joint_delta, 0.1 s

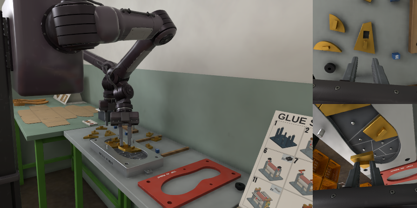R joints 99 -9 -126 99 -75 21 126, 305 -52 82, -20 -43 -88, 90 -43 0, 19. L joints 93 59 -118 114 -66 -8 37, 398 261 73, 0 0 -100, 96 -27 0, 28. Torso joints 825. Base. Camera -118 -775 399, 61 77 -19, 79 -61 3

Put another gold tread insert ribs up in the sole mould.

R489497493488504496499481 L488508493482516496474500 B500500500
